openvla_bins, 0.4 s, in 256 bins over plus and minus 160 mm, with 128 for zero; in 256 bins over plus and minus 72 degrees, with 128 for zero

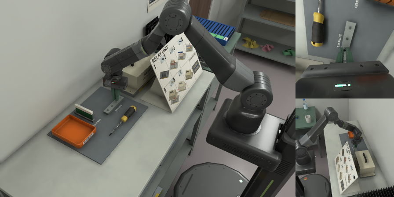R -160 -5 1297, -6 78 62, -98 -17 12, 8. Base. Camera 934, 5 -74 -68

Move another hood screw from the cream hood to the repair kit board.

128 127 129 128 128 128 0 128 128 128
